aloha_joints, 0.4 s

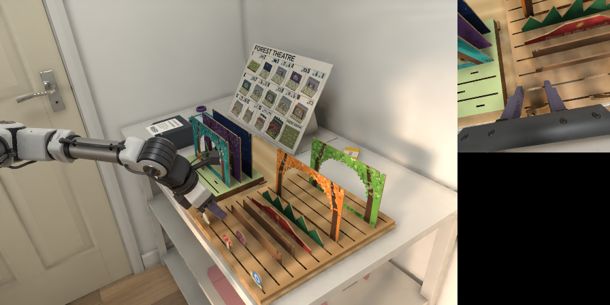R joints -88 76 106 132 -45 -67 -52, 669 111 46, 51 0 -86, 1 -100 0, 39. Torso joints 682. Base. Camera 408 -507 591, 39 77 -50, 86 -50 -9
[-1.541, 1.331, 1.854, 2.304, -0.794, -1.178, -0.908, 0.36, 0.682, 0.000, 0.000, 0.000]

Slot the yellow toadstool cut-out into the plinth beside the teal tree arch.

[-1.540, 1.340, 1.836, 2.313, -0.813, -1.187, -0.907, 0.00, 0.682, 0.000, 0.000, 0.000]
